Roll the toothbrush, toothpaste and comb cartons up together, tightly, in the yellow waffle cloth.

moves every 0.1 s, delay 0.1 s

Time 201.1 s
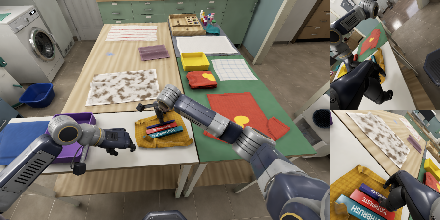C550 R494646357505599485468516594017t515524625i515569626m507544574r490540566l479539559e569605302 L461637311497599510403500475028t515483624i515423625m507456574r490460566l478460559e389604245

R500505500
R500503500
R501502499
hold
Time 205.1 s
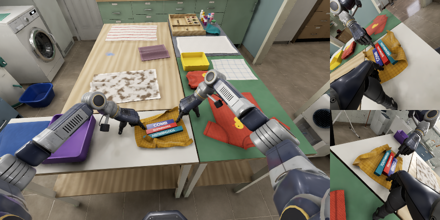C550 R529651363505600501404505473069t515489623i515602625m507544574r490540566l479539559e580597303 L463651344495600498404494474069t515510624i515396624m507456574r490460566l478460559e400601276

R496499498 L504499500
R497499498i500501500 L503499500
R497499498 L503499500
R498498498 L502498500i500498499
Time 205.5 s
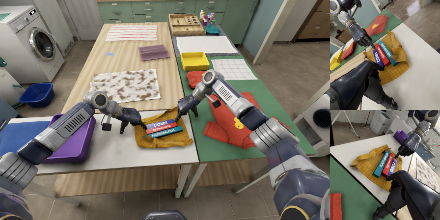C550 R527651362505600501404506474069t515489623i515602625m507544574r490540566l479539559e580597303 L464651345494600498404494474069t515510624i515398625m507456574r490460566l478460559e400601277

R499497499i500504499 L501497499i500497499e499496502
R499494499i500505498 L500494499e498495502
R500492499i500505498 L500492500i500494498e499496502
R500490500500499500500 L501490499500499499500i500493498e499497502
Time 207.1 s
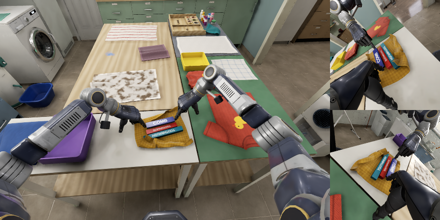C550 R527645361505600501404505471069t515489623i515603625m507544574r490540566l479539559e582595303 L465645343495600498404495471068t515511623i515399625m507456574r490460566l478460559e398599276

R501501486 L505500484i500489496
R500501489500499501500 L505501487500499499500i500488496
R499501492500499501500 L504502492
R498502495 L503502496
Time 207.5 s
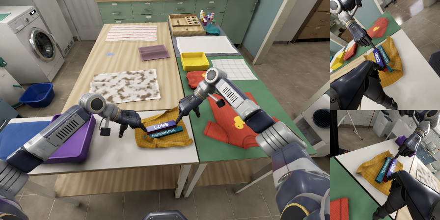C550 R528645357505600502405506469069t515489624i516603625m507544574r490540566l479539559e585598300 L466645337495600498405495469069t515511623i515398625m507456574r490460566l478460559e396601271

R498502498i499511495 L502501498500500500500i500488495
L502501499
R498500498
Li499488495
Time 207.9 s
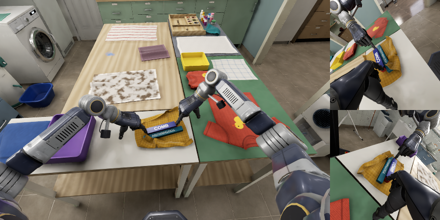C550 R528646356505600502405506469069t515489624i515603625m507544574r490540566l479539559e585598300 L466646336495600498405494469069t515511623i515397624m507456574r490460566l478460559e396602270

Ri500513495 Li499490496
Li500492496
Ri500514494 Li500493497
Li500494498
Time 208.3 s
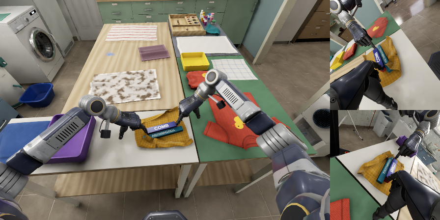C550 R528646356505600502405506469069t515489624i515603625m507544574r490540566l479539559e585598300 L466646336495600498405494469069t515511623i515397624m507456574r490460566l478460559e396602271

Li500495499
Li500496499
Li500498500
Li500498500
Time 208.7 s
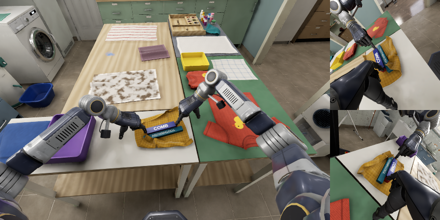C550 R528646356505600502405506469070t515489624i515605624m507544574r490540566l479539559e585598300 L466646336495600498405495469068t515511623i515400625m507456574r490460566l478460559e396602271

Li501498500
Li501498500
Ri500509496
Ri500508497 Li500497499
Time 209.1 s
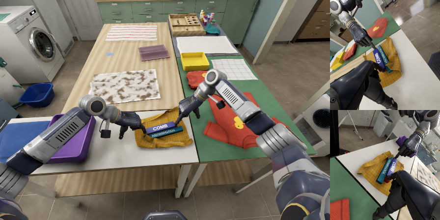C550 R528646356505600502405505469071t515489624i515607623m507544574r490540566l479539559e585598300 L466646336495600498405495469066t515511623i516404626m507456574r490460566l478460559e396602271

Ri500507497
Ri500506498
Ri500504498
hold
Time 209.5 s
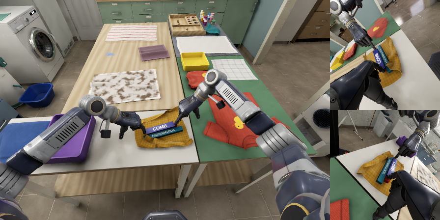C550 R528646356505600502405505469072t515489623i515608623m507544574r490540566l479539559e585598300 L466646336495600498405495469065t515511623i516406626m507456574r490460566l478460559e396602271

Ri500503499 Li499496499
Ri500503499
Ri500502499 Li499497500
Ri500502499 Li500498500
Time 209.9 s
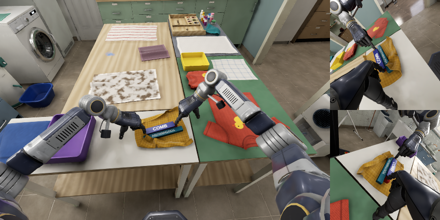C550 R528646356505600501405505469071t515489623i515607623m507544574r490540566l479539559e585598300 L466646336495600498405495469065t515511623i515406626m507456574r490460566l478460559e397602271

Ri500502499
hold
Ri500501500
Ri500499500
Ri500497501 Li500497499
Ri500496501
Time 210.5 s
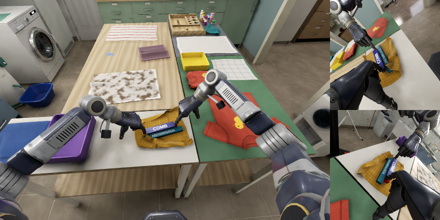C550 R528646356505600501405505469071t515489623i515605623m507544574r490540566l479539559e585599300 L466646336495600498405495469065t515511623i515406626m507456574r490460566l478460559e397602271

Ri500496501
Ri500499501 Li500496500
Ri500502500 Li500494499
Li500494499
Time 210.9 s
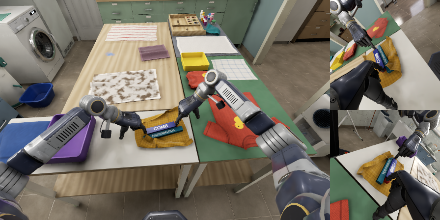C550 R528646356505600501405505469068t515489623i515601625m507544574r490540566l479539559e585599300 L466646336495600498405495469067t515511623i515403626m507456574r490460566l478460559e397602271

Ri500503499 Li500494498
Rt500503501i500497500 Lt500493501i500500499
R502499499t500511501i500490500 L498499498t500485501i500510500
R504498500t500514501 L496498497
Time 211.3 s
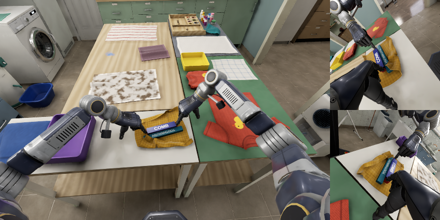C550 R528646356505600501405505469067t515490624i515600626m507544574r490540566l479539559e585599300 L466646336495600498405495469066t515509624i515400626m507456574r490460566l478460559e397602271

R505497500t500511500 L496497498t500489500e496496499
R503496499t500509499i500493499 L498496499t500489500i500507499
R501494499t500510500i500489500 L499494499t500488500i500510500
R500491498t500512500i500488500 L501491499t500489500i500511500
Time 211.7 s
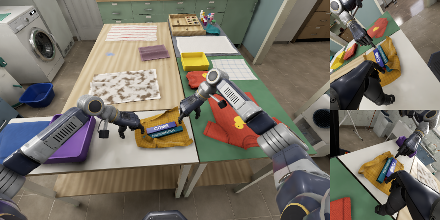C550 R529645356505600502405505469047t515504625i515589625m507544574r490540566l479539559e585598299 L465645335495600498405495469045t515493625i515411626m507456574r490460566l478460559e395601270

R498486494500501500500t500511500i500490500 L503488497500501500500t500497500
R496483488500503501500t500503500i500496500e508498496 L505487494501502499500t500494499i500507499r500500499l501500500
R496488481500503502500t501513498i501486498m500500498r500500498l500500498 L508488493501502499500t500500499i500503500r500500501l501501501
R496495475t500502500i500498500m499500500r500500501l501500500 L510490491500502499500t500497500i500503500r500500501
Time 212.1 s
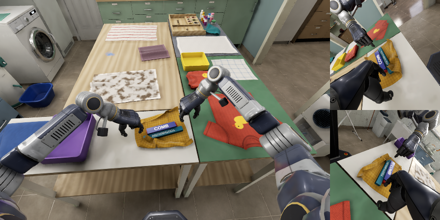C550 R528639354504600502404505471029t515516625i515576626m507544574r490540566l479539559e587598298 L466641334496600499405495470030t515484625i515423625m507456574r490460566l478460559e395600270

R495500473499501501500t500502500i500497500r500500501 L512494490500502499500t500493499i500509499r500500499l500500499
R495502472499502501500i499505501r500500501l500500501 L514497489500502499500t501482497i502519496m500500497r500500497l500500497
R495502471m500500501 L515499488t500498500i500502500m500500501r500500499l500499500
R495502471500501500500 L515499488500501499500t499506501i499492501r500500501l500500501
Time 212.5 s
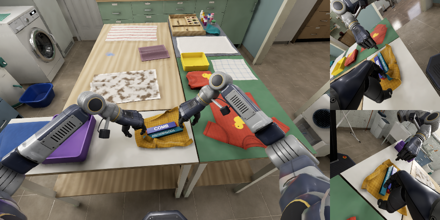C550 R526639343502600501404503473023t515520624i515572625m506544574r490540566l479539559e591603291 L471638331497600499404497473016t515475623i516433624m507456573r490460565l479461558e395600271

R496502471500502500500e507511483 L515499488501502499500t499510502
R496501473499502501500 L514499489
R497500484 L508499493500501499500
R499500494
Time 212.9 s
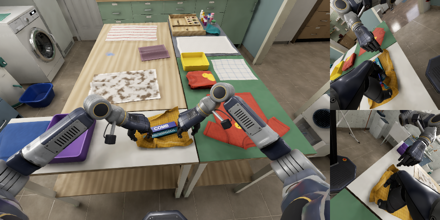C550 R524639331502600501403502476024t515520624i515574626m506544574r490540566l478539559e594609283 L478637326498600500403498475024t515480624i515426625m507456574r490460566l479461559e397601272

hold
L500500500
R500500499500501500500t500505500i500495500 L500500499500499500500t500495500i500504500
R501500499500507500500i500494500 L501500500500493500500t500494500e498499498
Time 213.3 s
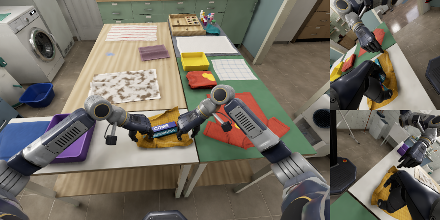C550 R524640329502600500403502476024t515520624i515574626m506544574r490540566l478539559e594609282 L478637326499600499403499476025t515481624i515425625m507456575r490460566l479461559e397602272

R502501500500513500500t500505500i500494500 L501500501501486500500i500505500
R503501500501516500500t500504500i500495500 L500500501501483500500t500495500i500504500
R503501499501517500500t500501500i500498500 L500501501500483500500t500496500i500504500
R502501499500516500500t500506499i500492498m500500499r500500499 L501501502500483500500t500499500i500502500
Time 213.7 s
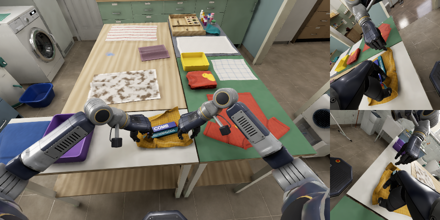C550 R525640330502600500400502492016t515525624i515568626m506544574r490540566l478539559e595612278 L478638326499600500409499459017t515475625i515430625m507456575r490460566l479461559e397603270

R502501500500516500500t500502500i500498500m500499500r499500500 L501501502500483500500t501493499i501507499m500500499r500500499
R503501500500517500500t500504499i500494499m500500499 L501500502500483500500t500499500i500503500m499500500r499500500
R503501500500517500500t500500501i500502500m500500501 L501500502501483500500t501494499i501505499m500500499r500500499
R502501500501516500500i500502500e499507486 L501501502501483500500t500502500i500499500m499500500r500500501e505506499
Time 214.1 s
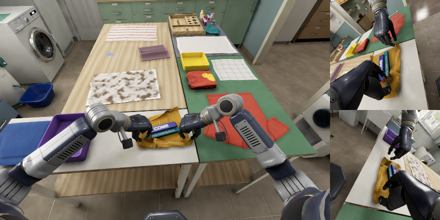C550 R526641330501600500402501518010t515529624i515563625m506543574r490540566l478539559e594617271 L479638328499600499422499437009t515470624i516436625m507456574r490460566l479461559e398606267

R502501499501516500500r501500500 L500501502500483500500
R502501499500516500500 L500501502500484500500i499498501m500500501
R502501500500516500500 L501500502500484500500
R503501500501516500500 L501501502500483500500
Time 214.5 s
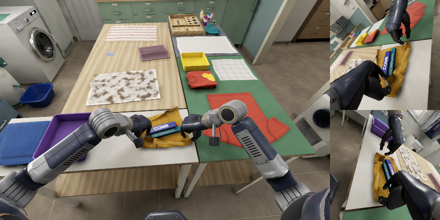C550 R527642330501600500409501542011t515529625i516565625m506544575r490540566l478539559e592620265 L479639329500600500441499419011t515471624i516435625m506456574r490460566l478461559e401610267

R503501500501517500500 L501501501501483500500
R502501499500517500500 L500500501501483500500
R502501499500516500500 L500500502500483500500
R503502500500516500500 L500501502500483500500
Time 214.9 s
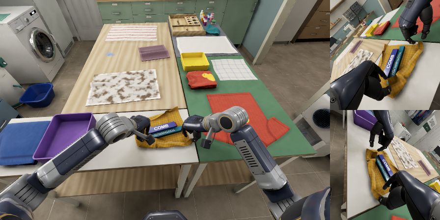C550 R528642331501600500423501563011t515529625i516565625m506544575r490540566l478539559e588624259 L479639330500600500464500407011t515471624i515434626m506456575r490460566l478461559e406614267

R502502500500516500500e490507490 L501501502500483500500e512504508
R502501499500516500500 L501501502500483500500
R503501499500517500500 L501501502500484501500
R502501499501517500500 L501501501500484501500
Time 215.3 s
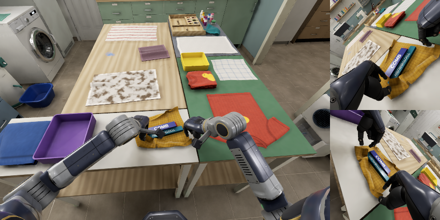C550 R529643331500600500441500581011t515529625i516565625m506544575r490540566l478539559e583628254 L479640332500600500490500401011t515471624i515434626m506456575r490460566l478461559e412617270

R502501500501515500500 L500500501501484500500
R501500499500509500500 L500500501501490500500
R500500499 L500500500500497500500
hold
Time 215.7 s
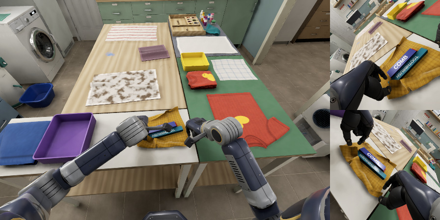C550 R530644331500600500459500591011t515529625i516565625m506544575r490540566l478539559e577631250 L480640333500600500511500401011t515471624i515434626m506456575r490460566l478461559e417618272

hold
hold
hold
R500500498
hold
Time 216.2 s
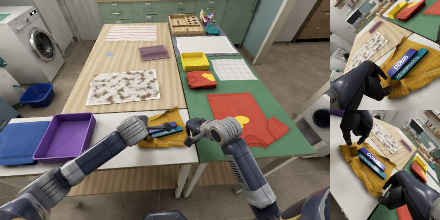C550 R530644331500600500459500591011t515529625i516565625m506544575r490540566l478539559e577630250 L480640333500600500511500401011t515471624i515434626m506456575r490460566l478461559e417618272

hold
R499500499
hold
hold
R501505498 L500505499
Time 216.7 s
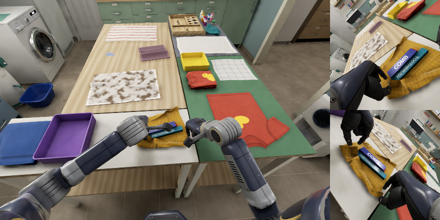C550 R529644331500600500459500591011t515529625i516565625m506544575r490540566l478539559e577631250 L480640333500600500511500401011t515471624i515434626m506456575r490460566l478461559e417618272

R501511498 L500510499
R501513498e494503490 L500513499
R500512499e495502492 L500512499
R500507499 L500507499
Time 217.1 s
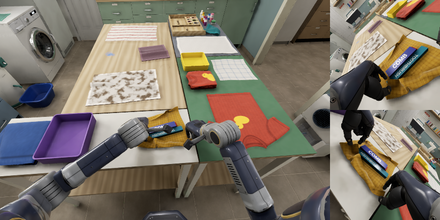C550 R530648331500600500459500591011t515529625i516565625m506544575r490540566l478539559e574632247 L480644333500600500511500401011t515471624i515434626m506456575r490460566l478461559e417619270

hold
hold
hold
Rt500507499i500496500 Lt500495500i501506500
L501500499
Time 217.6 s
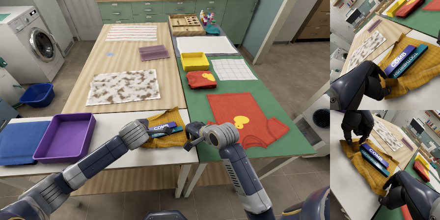C550 R530650331500600500459500591011t515529625i516565625m506544575r490540566l478539559e573632245 L480646333500600500511500401011t515471624i515435626m506456575r490460566l478461559e417620269

Ri500496500 L502500499i501506500
Rt500504500i500495500 L502500500t500496500i500506500
L502500500i500506500
R500500498t500503500i501495500 Lt499497500i500506500
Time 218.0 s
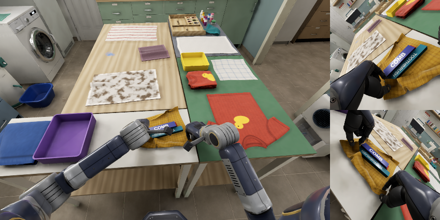C550 R530650331500600500459500591001t515536624i516559626m506544575r490540566l478539559e573632245 L480646333500600500511500401002t515466624i516442626m506456575r490460566l478461559e418620270

Rt500504500i501495500 Lt500496500i501506499
Rt500504500i501495500 Lt500496500i501506499
Rt499504500i500495500 Lt500496500i501505498
Rt499504500i500495499 Lt500495500i501505499
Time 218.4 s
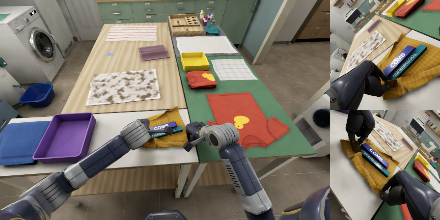C550 R530650330500600500459500591000t515539625i517555626m506544575r490540566l478539559e573632245 L481646333500600500511500401000t515463625i517448626m506456575r490460566l478461559e418620270

Rt500506500i501494499 Lt500494500
Rt500507499i501493498 Lt500493500
Ri501496499 Lt500494499i500503499
R501499499t501510496i502489496m500500499r500500499 Lt501487496i501511496m500500498r500500498l500500499
